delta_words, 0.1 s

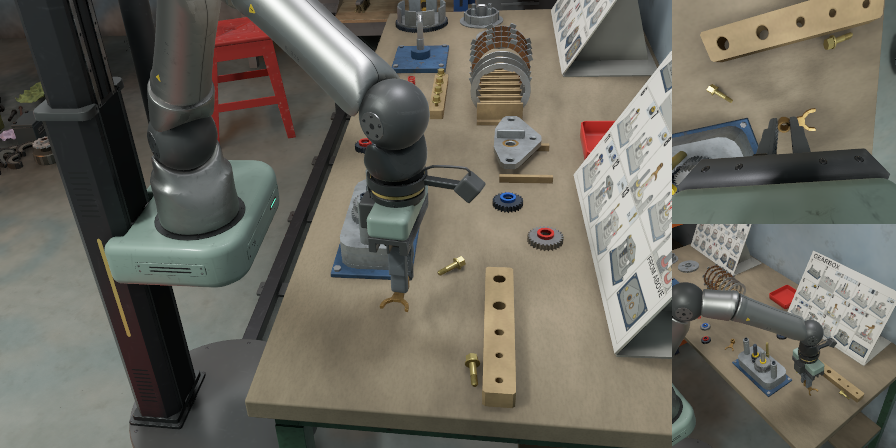R 34 576 751, 0 100 0, -31 0 -95, 17. Camera 638, -5 55 84, 100 9 0

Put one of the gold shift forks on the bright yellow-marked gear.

R right 3 up 32 away 38 cw 11 close 17
